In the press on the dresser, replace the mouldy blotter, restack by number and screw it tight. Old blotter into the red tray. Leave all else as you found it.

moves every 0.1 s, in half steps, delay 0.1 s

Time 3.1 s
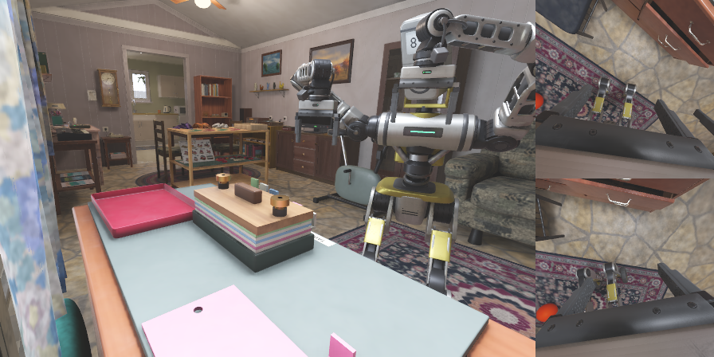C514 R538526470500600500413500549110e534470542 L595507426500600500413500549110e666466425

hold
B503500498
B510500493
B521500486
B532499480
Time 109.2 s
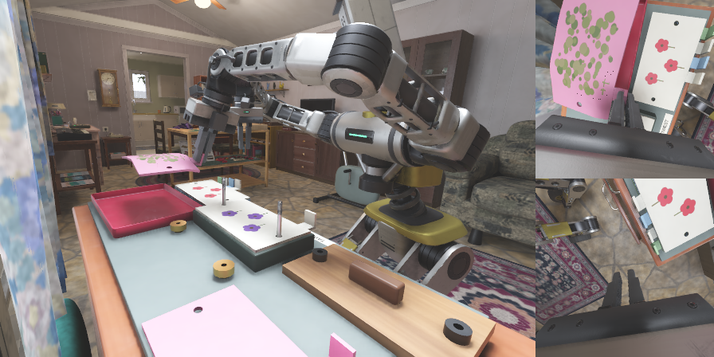C514 R481532476500600500406500466012e502500541 L457531411468595503575524561004e530484364

L458582505499492502500
L482598501e487542500
L496594499500500500500e491536492
L503568500500502490500
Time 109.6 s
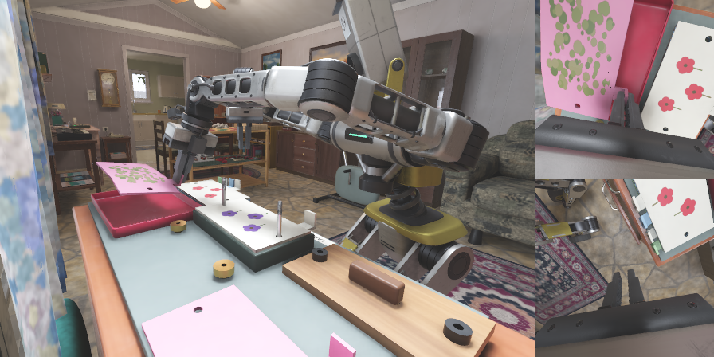C514 R481532476500600500406500466012e502500541 L446547412467594500570525567004e524494372

L504540498499504482500
L504524501499504482500
L504516501500502487500
L503508500499502494500
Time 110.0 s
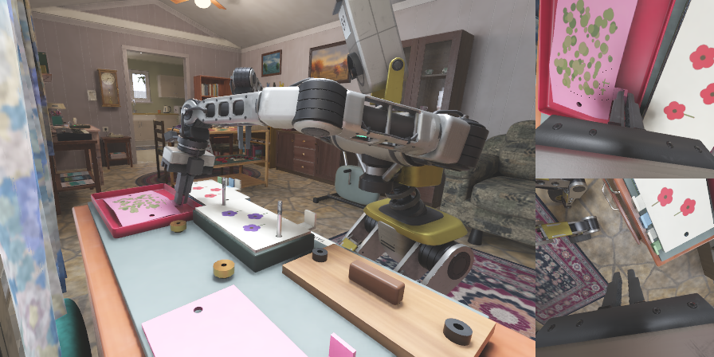C514 R481532476500600500406500466012e502499541 L447558412477597501574517565004e521500375

L501506498500500497512
hold
hold
hold
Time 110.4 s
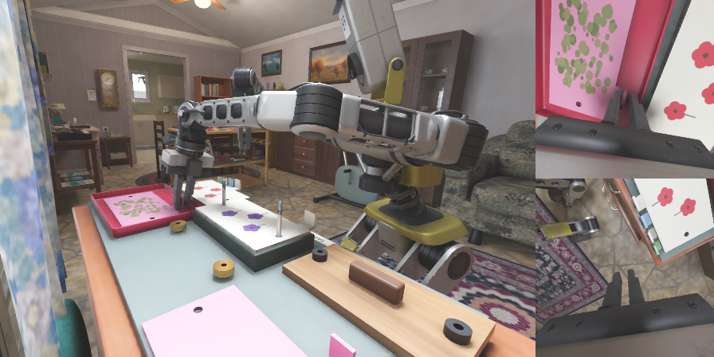C514 R481532476500600500406500466012e502499541 L447559412480598500575516564016e521502377

hold
hold
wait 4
L498486499
L498468499
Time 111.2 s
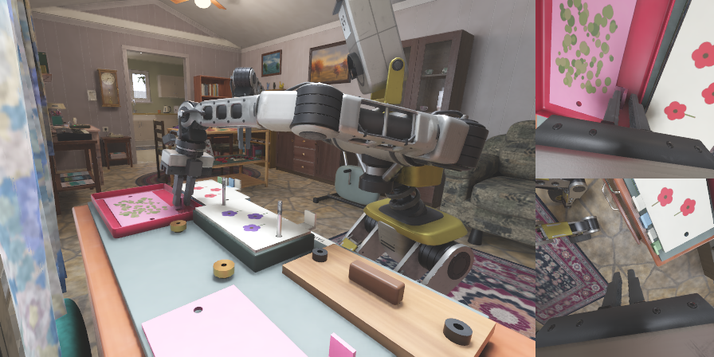C514 R481532476500600500406500466012e502499541 L447559412480598500575516564016e521502376

L500444500
L500424500
L500412500
L502416501e506462528
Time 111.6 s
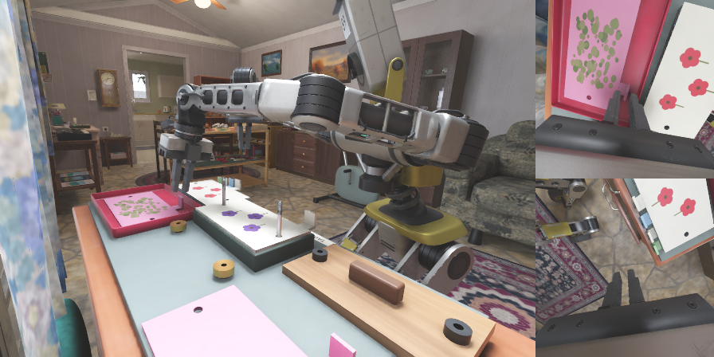C514 R481532476500600500406500466012e502499541 L447547412479598500575516564016e522497378

L502438501
L500462500
L500482500
hold
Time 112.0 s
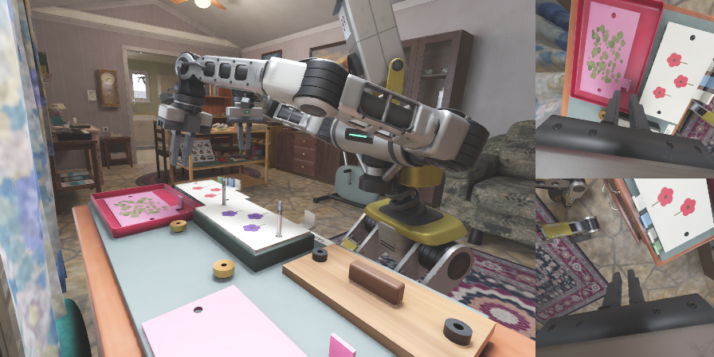C514 R481532476500600500406500466012e502500541 L447533412480598500575516564016e523491382

hold
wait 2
B500500501
B500500510
B500500525
